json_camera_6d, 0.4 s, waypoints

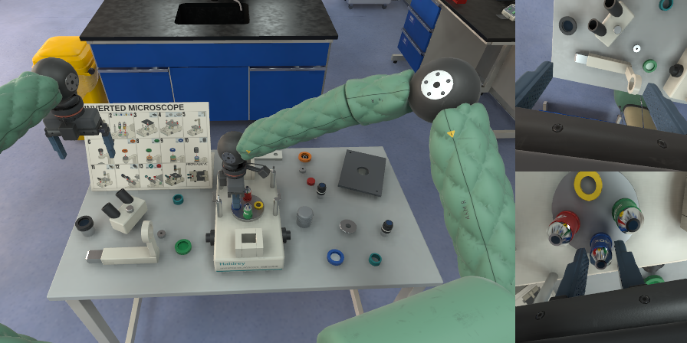R -65 85 1091, -2 70 71, 8 71 -70, 33. L -427 -47 901, -2 71 71, 100 -3 5, 110. Camera 950, 2 -71 -71
{"right": {"position": [-0.065, 0.085, 1.091], "rotation": [0.996, -0.046, 0.070, 0.082, 0.709, -0.700], "gripper": 0.033}, "left": {"position": [-0.427, -0.047, 0.901], "rotation": [-0.056, -0.706, 0.706, 0.998, -0.029, 0.050], "gripper": 0.110}}

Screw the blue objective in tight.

{"right": {"position": [-0.064, 0.085, 1.093], "rotation": [0.621, -0.546, 0.562, 0.784, 0.449, -0.429], "gripper": 0.033}, "left": {"position": [-0.427, -0.047, 0.902], "rotation": [-0.056, -0.706, 0.706, 0.998, -0.028, 0.051], "gripper": 0.110}}
